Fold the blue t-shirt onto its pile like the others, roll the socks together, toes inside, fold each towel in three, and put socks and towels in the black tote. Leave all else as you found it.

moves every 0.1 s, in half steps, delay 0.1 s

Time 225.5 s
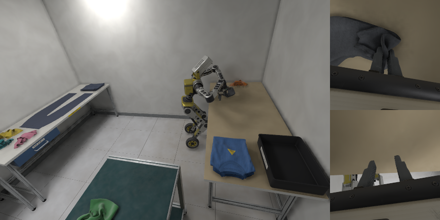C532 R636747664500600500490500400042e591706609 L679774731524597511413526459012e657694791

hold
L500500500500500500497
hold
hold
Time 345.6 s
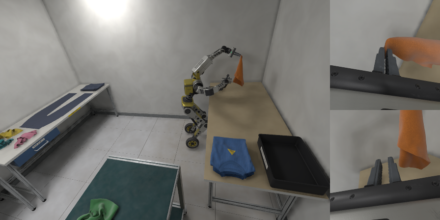C532 R673697708551500586586500449014e591690613 L715642734583538460459591500004e636662807

hold
hold
hold
hold
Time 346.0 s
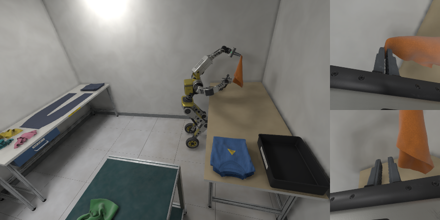C532 R673697708551500586586500449014e591690613 L715642734583538460459591500004e636662807

hold
hold
hold
hold
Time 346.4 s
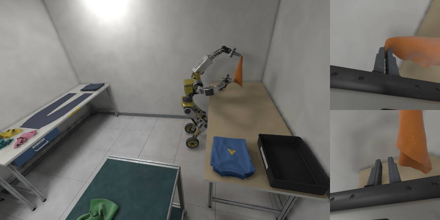C532 R673697708551500586586500449014e591690613 L715642734583538460459591500004e636662807

hold
hold
hold
hold
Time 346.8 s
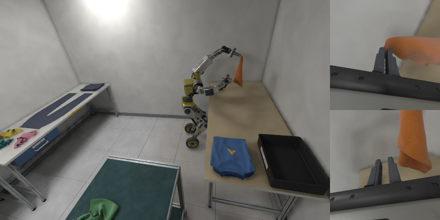C532 R673697708551500586586500449014e591690613 L715642734583538460459591500004e636662807

hold
hold
hold
hold
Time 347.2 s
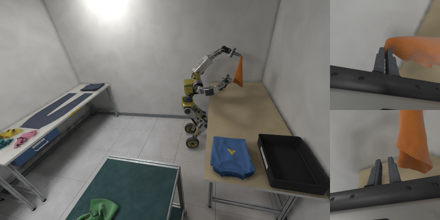C532 R673697708551500586586500449014e591690613 L715642734583538460459591500004e636662807

hold
hold
hold
hold
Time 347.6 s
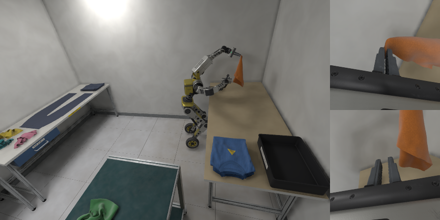C532 R673697708551500586586500449014e591690613 L715642734583538460459591500004e636662807

hold
hold
hold
hold
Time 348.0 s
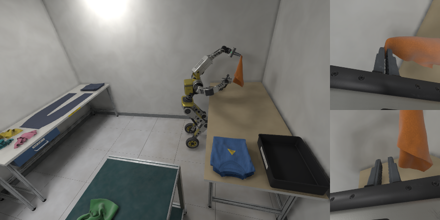C532 R673697708551500586586500449014e591690613 L715642734583538460459591500004e636662807

hold
hold
hold
hold
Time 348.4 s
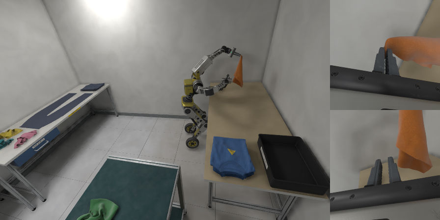C532 R673697708551500586586500449014e591690613 L715642734583538460459591500004e636662807

hold
hold
hold
hold
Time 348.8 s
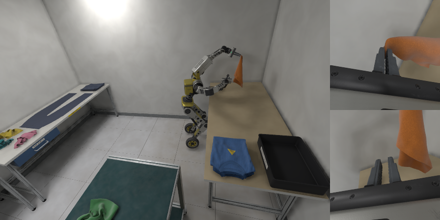C532 R673697708551500586586500449014e591690613 L715642734583538460459591500004e636662807

hold
hold
hold
hold
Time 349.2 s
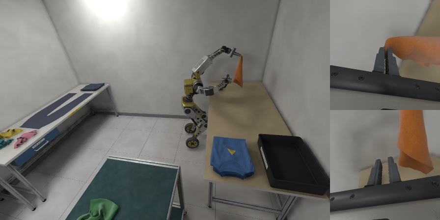C532 R673697708551500586586500449014e591690613 L715642734583538460459591500004e636662807

hold
hold
hold
hold
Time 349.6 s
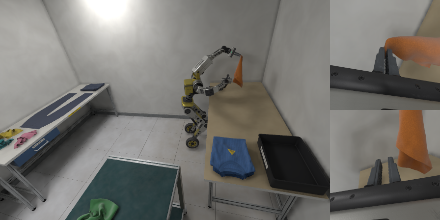C532 R673697708551500586586500449014e591690613 L715642734583538460459591500004e636662807

hold
hold
hold
hold
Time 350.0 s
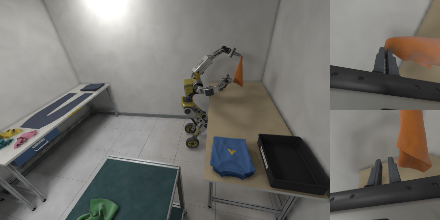C532 R673697708551500586586500449014e591690613 L715642734583538460459591500004e636662807

hold
hold
hold
hold
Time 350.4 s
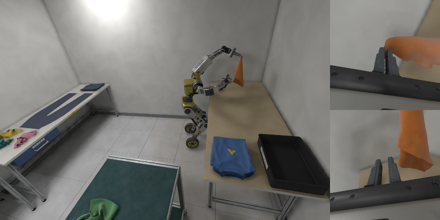C532 R673697708551500586586500449014e591690613 L715642734583538460459591500004e636662807

hold
hold
hold
hold
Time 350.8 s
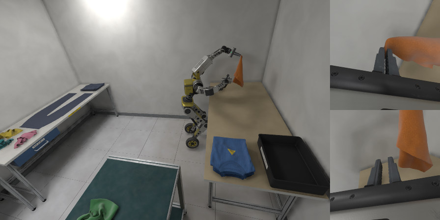C532 R673697708551500586586500449014e591690613 L715642734583538460459591500004e636662807

hold
hold
hold
hold
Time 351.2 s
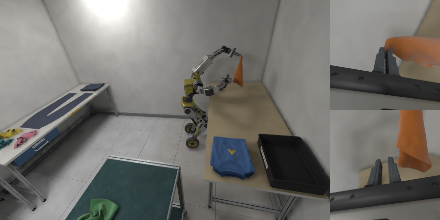C532 R673697708551500586586500449014e591690613 L715642734583538460459591500004e636662807

hold
hold
hold
hold
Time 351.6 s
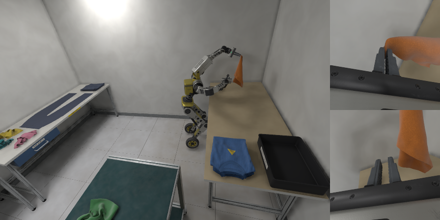C532 R673697708551500586586500449014e591690613 L715642734583538460459591500004e636662807

hold
hold
hold
hold
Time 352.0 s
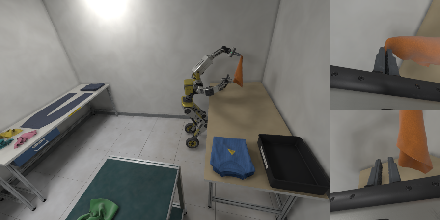C532 R673697708551500586586500449014e591690613 L715642734583538460459591500004e636662807

hold
hold
hold
hold
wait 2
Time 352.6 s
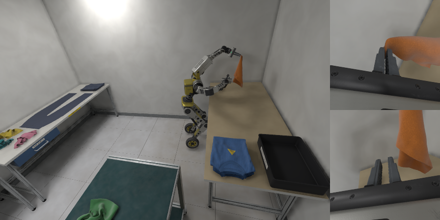C532 R673697708551500586586500449014e591690613 L715642734583538460459591500004e636662807

hold
hold
hold
hold
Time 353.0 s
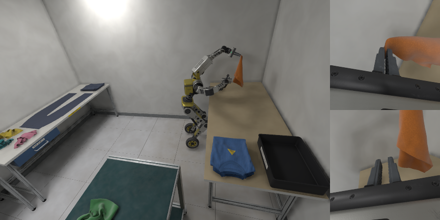C532 R673697708551500586586500449014e591690613 L715642734583538460459591500004e636662807

hold
hold
hold
hold
hold
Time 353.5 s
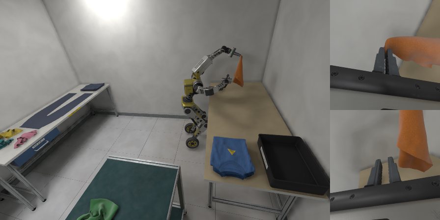C532 R673697708551500586586500449014e591690613 L715642734583538460459591500004e636662807

hold
hold
hold
hold
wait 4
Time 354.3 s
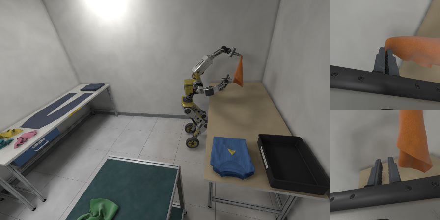C532 R673697708551500586586500449014e591690613 L715642734583538460459591500004e636662807

hold
hold
hold
hold
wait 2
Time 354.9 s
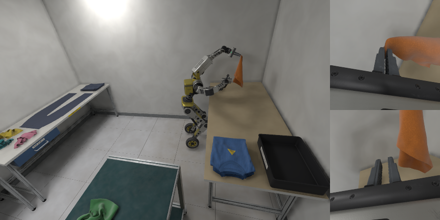C532 R673697708551500586586500449014e591690613 L715642734583538460459591500004e636662807

hold
hold
hold
hold
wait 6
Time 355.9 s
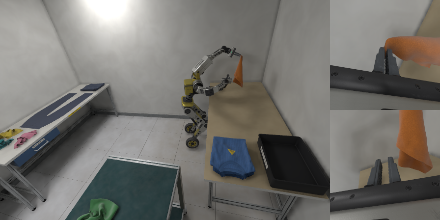C532 R673697708551500586586500449014e591690613 L715642734583538460459591500004e636662807

hold
hold
hold
hold
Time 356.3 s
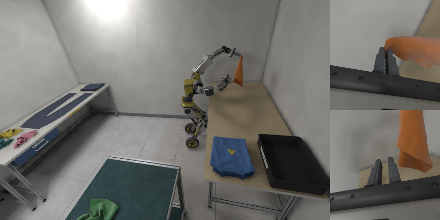C532 R673697708551500586586500449014e591690613 L715642734583538460459591500004e636662807

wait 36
L500500500500500500500
L500500500498500501500
L498500499497498503500
L498502501497498503500
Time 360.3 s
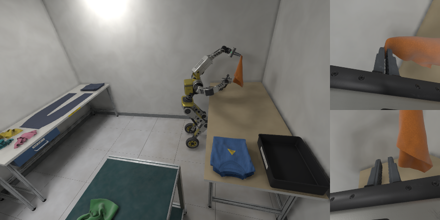C532 R673697708551500586586500449014e591690613 L715642734583538459459591500004e636662807

L498502499495498504500
L498504501494498506500
L498506501492498507500
L498506499490496509500
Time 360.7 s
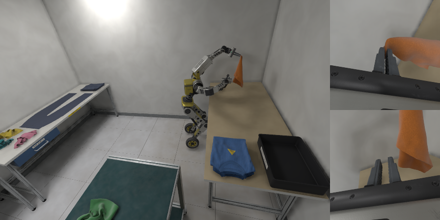C532 R673697708551500586586500449014e591690613 L714643734583539460456589496004e636662806

L498508499488496510500
L496508499487494512500
L496508501487494512500
L496508501486494515500
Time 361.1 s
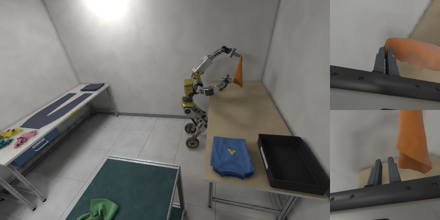C532 R673697708551500586586500449014e591690613 L714645734581542459449585487004e637662807

L496510499484492515500
L496510499482492518500
L494512500482492518500
L494512500482490518500
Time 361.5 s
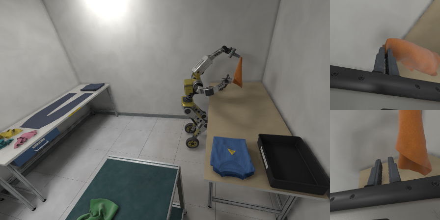C532 R673697708551500586586500449014e591690613 L713647734578546458441577475004e637663806

L494512500482488518500
L494512500481488520500e498496499
L494512500479488521500e498496499
L494512500481488520500
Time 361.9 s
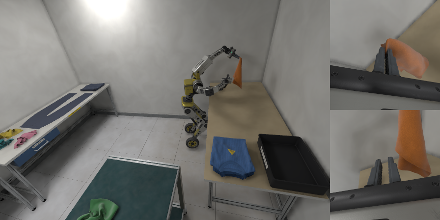C532 R673697708551500586586500449014e591690613 L712649734575551458434564460004e637663806

L494514500482488522500
L494514500480486523500
L494514500480484523500
L494514502482484522500
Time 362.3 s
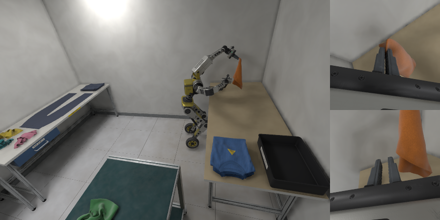C532 R673697708551500586586500449014e591690613 L710652734571556457430546445004e637663806

L492516500482484524500
L492514500482482524500
L494514500482482522500
L494514500482482522500
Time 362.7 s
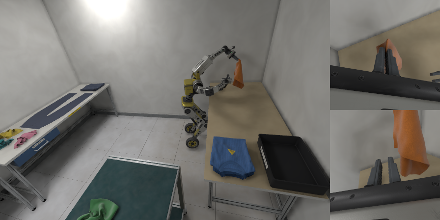C532 R673697708551500586586500449014e591690613 L709655734566562457432525432004e638663805

L492516502482482522500
L492514500484482522500
L494514500484482524500
L494514500486480523500
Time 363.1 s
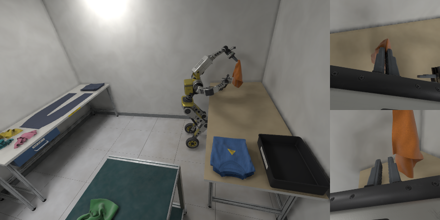C532 R673697708551500586586500449014e591690613 L707659734561567457439505421004e638663805

L494514500486480521500
L492512500487482519500
L494512500487482519500
L494512500487482521500
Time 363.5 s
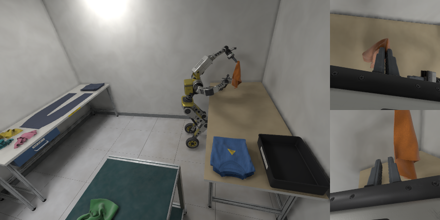C532 R673697708551500586586500449014e591690613 L706661734556572458451488413004e638663804

L494512500489482520500
L494512502491482517500
L494510502490482516500
L494510502492484515500
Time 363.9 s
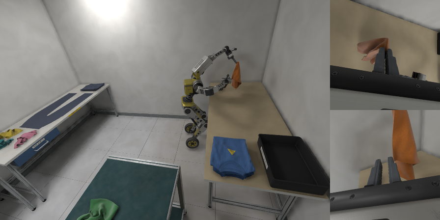C532 R673697708551500586586500449014e591690613 L704664734551576460466475409004e639663802

L496510501492484515500
L496510499491484513500
L496508499493486512500
L496506501495488512500
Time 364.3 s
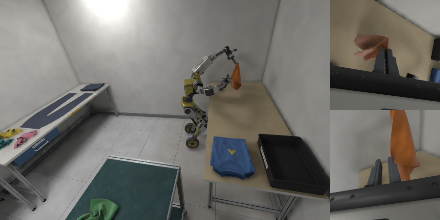C532 R673697708551500586586500449014e591690613 L703666734548579461480466408004e639663802

L496506501495488510500
L496506501496490507500
L498504501496492507500
L498504499496492507500
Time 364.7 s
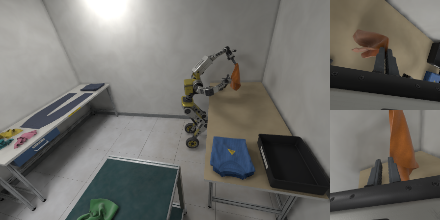C532 R673697708551500586586500449014e591690613 L702668735545581462491462408004e639663801

L498504499497492505500
L498502501499494502500
L498500501499496502500
hold
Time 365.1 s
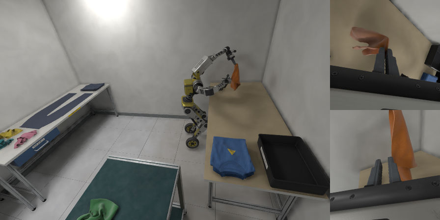C532 R673697708551500586586500449014e591690613 L702668734544582462497460408004e639663801

hold
hold
hold
hold
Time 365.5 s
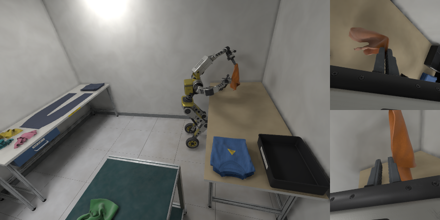C532 R673697708551500586586500449014e591690613 L702669734543582463498459409004e639663801

hold
hold
hold
hold
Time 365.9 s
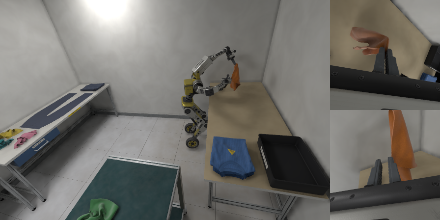C532 R673697708551500586586500449014e591690613 L702669734543582463498459409004e639663801

hold
hold
hold
hold
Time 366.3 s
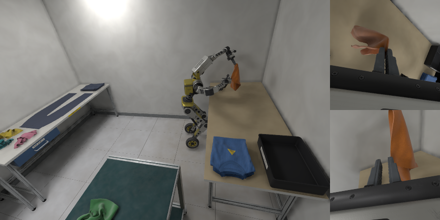C532 R673697708551500586586500449014e591690613 L702669734543582463498459409004e639663801

hold
hold
hold
hold
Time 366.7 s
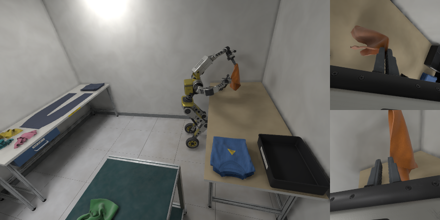C532 R673697708551500586586500449014e591690613 L702669734543582463498459409004e639663801

hold
hold
hold
hold
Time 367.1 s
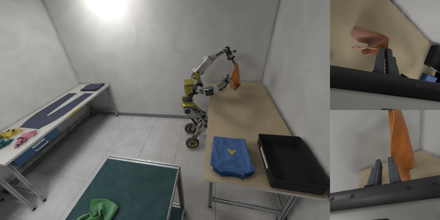C532 R673697708551500586586500449014e591690613 L702669734543582463498459409004e639663801

hold
hold
hold
hold
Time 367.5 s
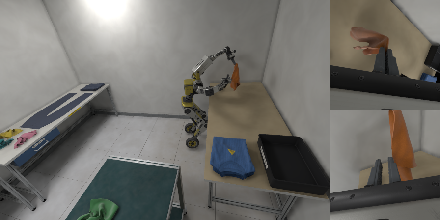C532 R673697708551500586586500449014e591690613 L702669734543582463498459409004e639663801

hold
hold
hold
hold
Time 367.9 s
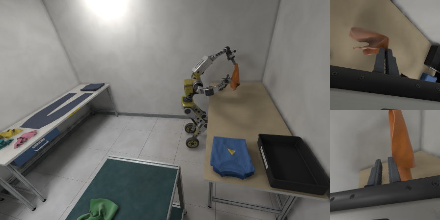C532 R673697708551500586586500449014e591690613 L702669734543582463498459409004e639663801

hold
hold
hold
hold
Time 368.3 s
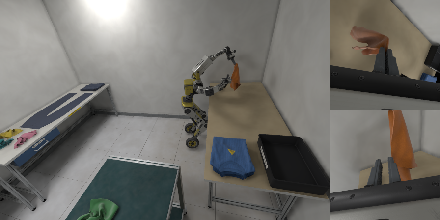C532 R673697708551500586586500449014e591690613 L702669734543582463498459409004e639663801

hold
hold
hold
hold
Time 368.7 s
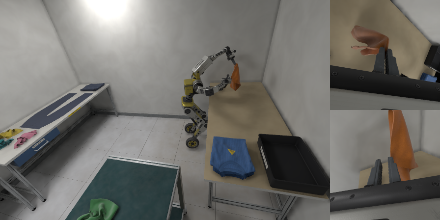C532 R673697708551500586586500449014e591690613 L702669734543582463498459409004e639663801

hold
hold
hold
hold
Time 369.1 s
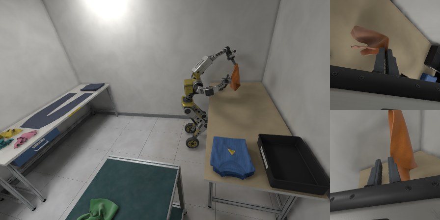C532 R673697708551500586586500449014e591690613 L702669734543582463498459409004e639663801

hold
hold
hold
hold
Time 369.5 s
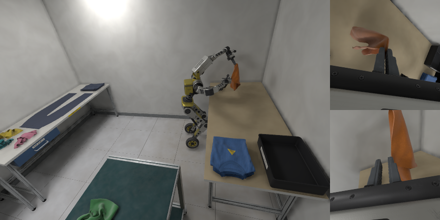C532 R673697708551500586586500449014e591690613 L702669734543582463498459409004e639663801

hold
hold
hold
hold
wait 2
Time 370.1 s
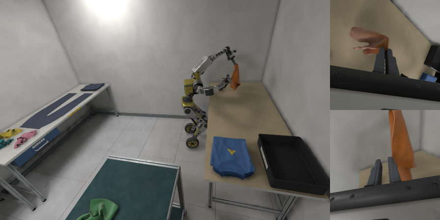C532 R673697708551500586586500449014e591690613 L702669734543582463498459409004e639663801

hold
hold
hold
hold
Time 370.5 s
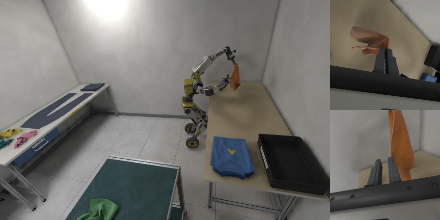C532 R673697708551500586586500449014e591690613 L702669734543582463498459409004e639663801

hold
hold
hold
hold
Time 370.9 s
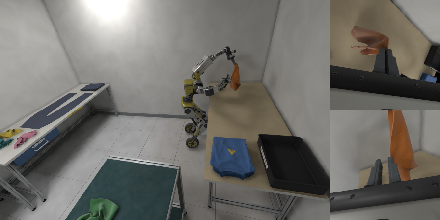C532 R673697708551500586586500449014e591690613 L702669734543582463498459409004e639663801

hold
hold
hold
R500500500501500502500
R502502501501500504500
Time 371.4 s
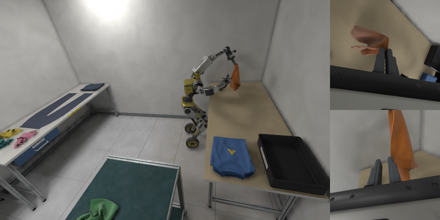C532 R673697708551500586586500449014e591690613 L702669734543582463498459409004e639663801

R505504503502502508500
R507506504502504514500
R508508506503504518500
R510510505505506522500e509494503
